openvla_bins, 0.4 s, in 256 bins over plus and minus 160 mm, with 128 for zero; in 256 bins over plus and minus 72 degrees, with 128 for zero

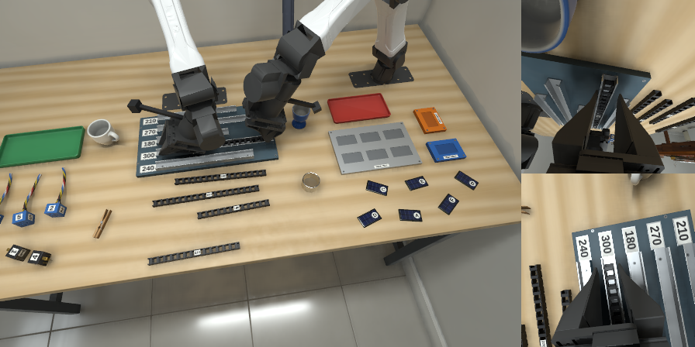R -259 -69 745, -50 48 72, -16 -87 47, 30. L 19 -104 761, -42 51 75, 14 86 -50, 30. Camera 664, -1 -47 -88

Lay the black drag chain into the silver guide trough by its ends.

139 106 88 127 128 128 103 136 105 88 128 127 127 101
